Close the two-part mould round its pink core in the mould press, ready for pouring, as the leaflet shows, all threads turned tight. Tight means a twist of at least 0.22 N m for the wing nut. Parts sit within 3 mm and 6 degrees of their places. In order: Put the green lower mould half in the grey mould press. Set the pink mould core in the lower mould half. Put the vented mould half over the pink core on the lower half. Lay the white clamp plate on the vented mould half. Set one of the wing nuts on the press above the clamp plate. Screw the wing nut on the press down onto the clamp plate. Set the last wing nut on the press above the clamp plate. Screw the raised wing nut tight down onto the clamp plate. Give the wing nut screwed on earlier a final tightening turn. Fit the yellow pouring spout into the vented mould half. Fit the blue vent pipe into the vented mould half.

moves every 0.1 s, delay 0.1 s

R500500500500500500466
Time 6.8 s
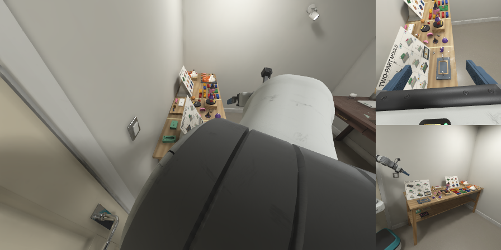C539 R561573376500556583600504497110e507524253

R496500501499498500500
R491500503499494500500
R481500506497488499500
R470501510495481499500
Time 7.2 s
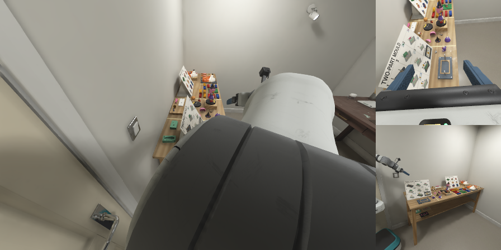C539 R559573376496557582600504502095e507524253

R460502513494475498500
R456503514493471498500
R454504513493469497500
R455504513493469496500
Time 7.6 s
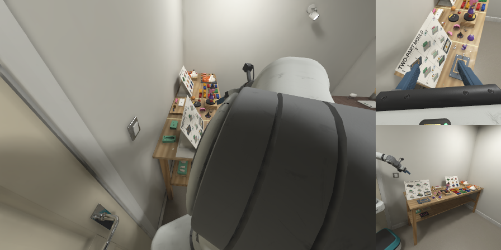C539 R542574382470565569593503537076e513522259

R456504513494468495500
R457505513494468495500
R458506513494468494500
R459506513495468493500
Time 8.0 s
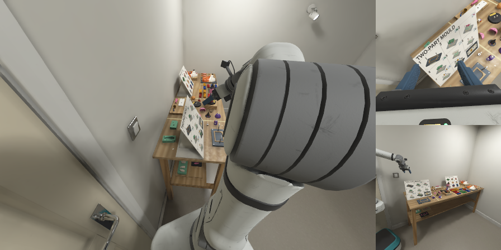C539 R524576387449574544568502574076e521521272

R459506513496468493500
R459508513497468493500
R460511514498468492500
R460512515499468491500
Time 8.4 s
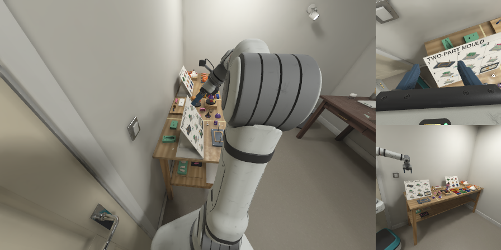C539 R507580393445582514528502596076e524522290

R461514515500467491500
R462515516501466491500
R464517516503466491500
R466519517504465491500
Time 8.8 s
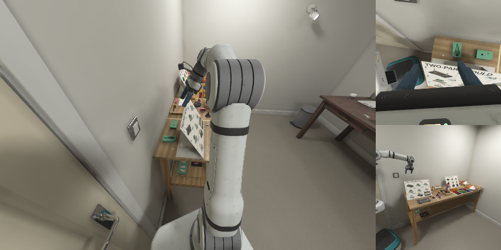C539 R491586399456589490480501598076e521528309

R469521516505464491500
R472523517506463491500
R474526516508463492500
R476530517509462493500
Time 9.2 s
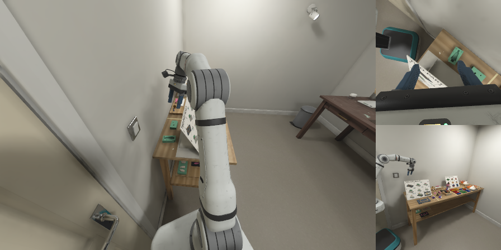C539 R479595406477595479434501575076e512536326

R477535517510461494500
R479541518511460496500
R482547516511460498500
R485554514511460499500
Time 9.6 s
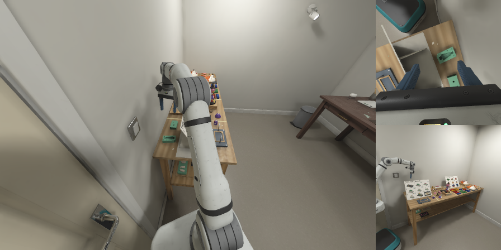C539 R469610414496599485404500527076e502544334

R489560513510462500500
R491563511509465501500
R494564509506466502500
R494563507504465502500
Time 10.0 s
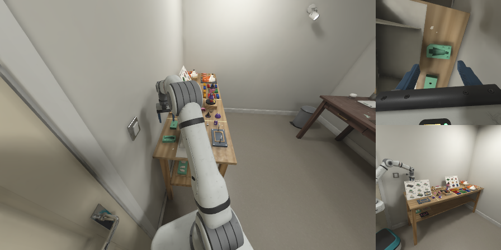C539 R464636419501600497403500474076e496548337

R493563505503463501500
R493560503502459501500
R495550502501456501500
R497537502500455501500
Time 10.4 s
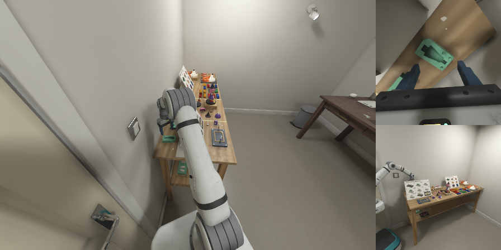C539 R462661421500600500432500426076e493556344

R498524501500456500500
R498515500501459500500
R499508500501467501500
R500503500500477501500
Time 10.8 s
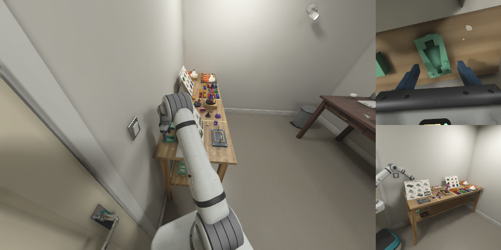C539 R461671421500600500486500401076e490562348

R501501500500488500500
R500500500
R500499500500499500500
hold
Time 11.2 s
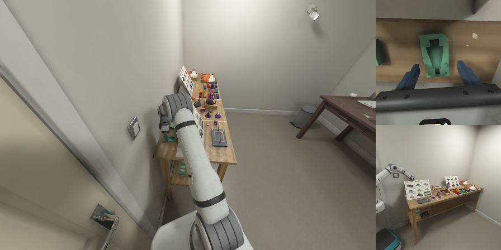C539 R461672422500600500502500400076e490563348

hold
R500501500
R500504501
R500508502501500499500
R501514502
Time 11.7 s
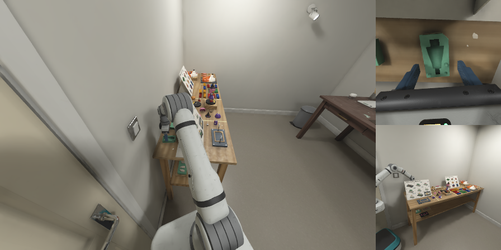C539 R461672422500600500502500400076e490563349

R500517501
R500515501500501500500
R500509501
R500504500
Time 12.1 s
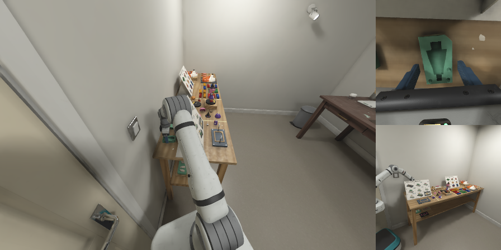C539 R461679422501600500502500400076e489567351

hold
hold
hold
R500499500500500500493
hold
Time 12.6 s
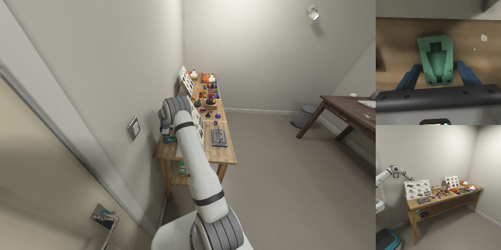C539 R461679423501600500502500400076e489567351

hold
R500500500500500500493
hold
R500500500500500500493
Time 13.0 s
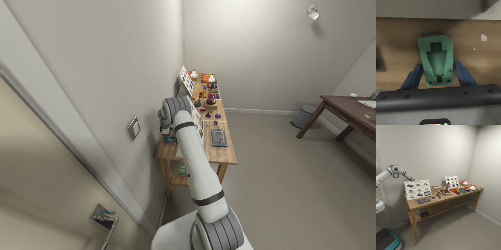C539 R461679423501600500502500400062e489567351

hold
R500500500500500500493
hold
hold
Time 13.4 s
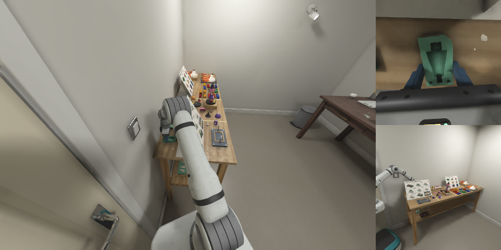C539 R461679423501600500502500400054e489567351

R500498500
R500496500500500500493
R500489499500503501504
R501480499500508501500
R502474499500519500500
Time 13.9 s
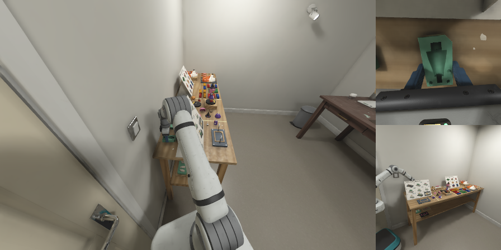C539 R461678422500600500500500400054e489566350

R502476498500531500500
R502477496499540500500
R503477495499542500500
R504469492500542499500
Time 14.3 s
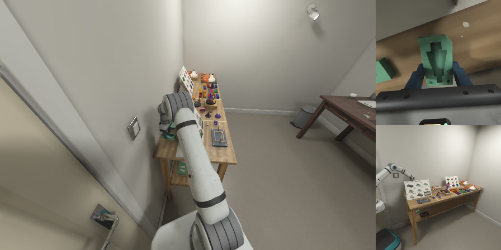C539 R461668422500600500461500408054e491561347

R504459488500542499500
R504449484500535500500
R505445480499523500500
R505444478499511500500
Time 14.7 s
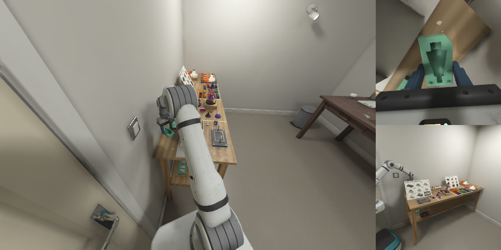C539 R463652417500600501418500443054e494551339

R504444475499503500500
R504445472500498500500
R504447469500496500500
R505450466499494500500
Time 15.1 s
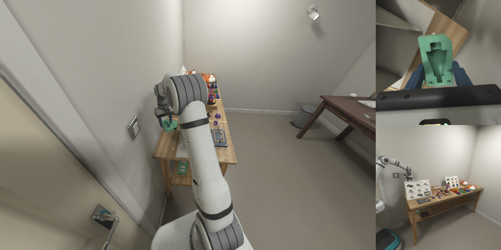C539 R465629407500600500413500451054e499539326

R507453463499491500500
R509458460500487500500
R510465459500482500500
R509475464500481500500
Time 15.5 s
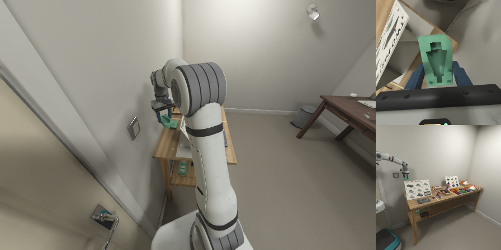C539 R467609392500600500419500441054e505529309

R507485475499484500500
R504493485499490500500
hold
hold
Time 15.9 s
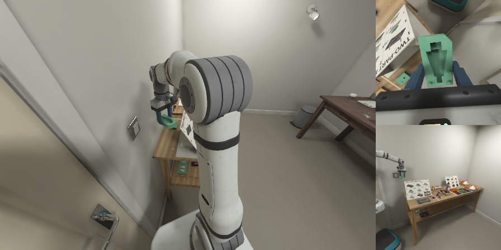C539 R470602381500600500434500425054e509525298

hold
hold
B500500497
B501500492
B502500485
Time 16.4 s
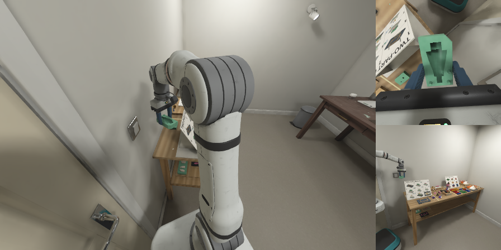C539 R470602381500600500435500424054e510525298

B502500476
R501499500 B502500468
R501499500 B503499460
B504499452
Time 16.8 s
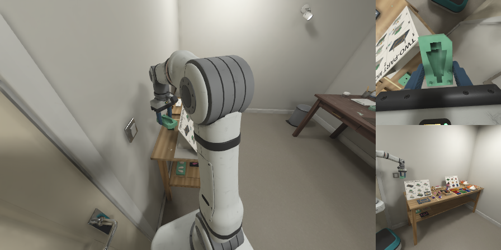C539 R470602381500600500435500424054e510525298

R501500501 B504498444
B504498436
B505497430
B506496424
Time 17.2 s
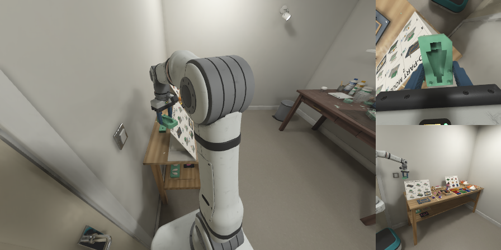C539 R471602381500600500435500424054e510525298

B507496418
B507495413
R501500501 B507494409
B507493406
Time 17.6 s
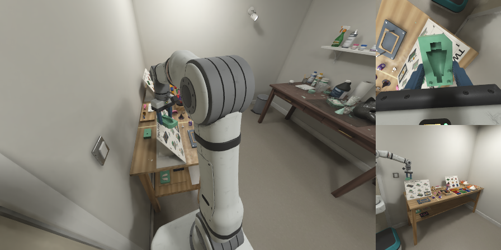C539 R471602381500600500435500424054e510525298

B508491402
B509489399
R501500501 B507490396
B507487394
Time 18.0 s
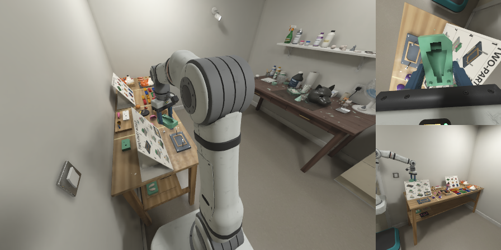C539 R471602381499600500435499424054e509525297

B508483396
B508482393
B507482388
R500498498 B511476394
